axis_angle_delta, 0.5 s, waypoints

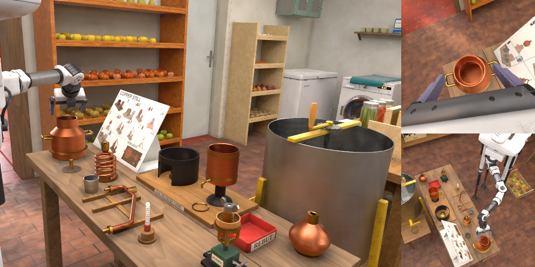R 951 339 211, 41 48 -78, 76 -65 0, 110. Base. Camera -240 -615 567, 92 28 -28, 31 -95 6

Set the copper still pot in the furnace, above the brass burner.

position: 1.5 1.8 -5.6; rotation: 0.99 0.12 -0.09 0.1
base: 0.0 0.0 0.0
